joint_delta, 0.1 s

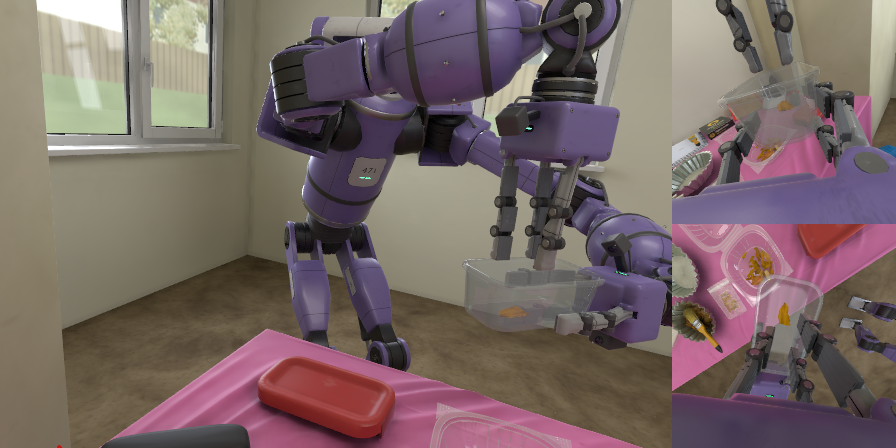R joints 121 48 -63 68 88 -102 -42, 719 -71 231, 1 0 -100, -100 2 -1, 29. L joints 90 47 -60 58 -10 61 -109, 721 -41 149, 0 -100 0, -100 0 -8, 74. Torso joints 319. Camera 1087 -467 356, -91 35 -23, 34 94 8

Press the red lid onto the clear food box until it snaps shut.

R507562500545529484544539 L502502500503500499502488 T498
